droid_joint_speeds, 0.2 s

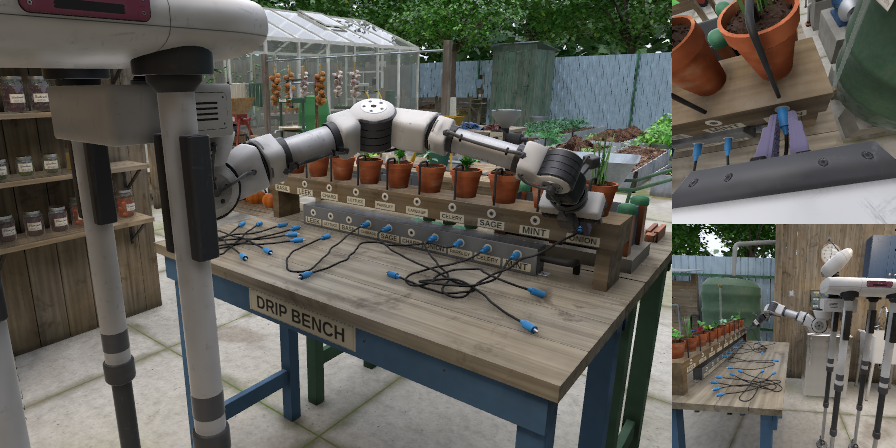R joints 15 107 113 69 -62 -72 -94, 850 -454 140, 77 1 -64, 2 -100 1, 13. Torso joints 606. Base. Camera -272 -781 438, 71 65 -26, 67 -74 -1

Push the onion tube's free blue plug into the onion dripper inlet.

[0.00, 0.00, 0.00, 0.00, 0.00, 0.00, 0.00, 0.72, 0.000, 0.000, 0.000, 0.00]
